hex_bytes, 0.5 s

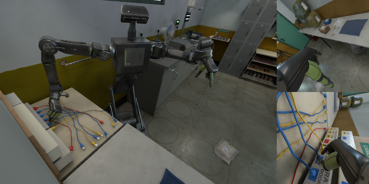R -523 696 557, -41 70 -58, 82 1 -57, 7, tips 19 34 123, 15 66 126, 7 45 62, -10 43 55, -22 42 51. L 446 372 677, 0 100 0, -39 0 92, 72, tips 15 12 123, 15 -105 124, 6 -44 75, -10 -40 66, -21 -39 60. Base. Camera 763, 5 59 80, 100 -9 0

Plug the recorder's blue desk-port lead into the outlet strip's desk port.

864B8442869E81668BE197DF7CF80D7FC8037FA7F47E18758057D38778037E785B7F580380180080080040F800800800800800800800800800800800800800800800800800800
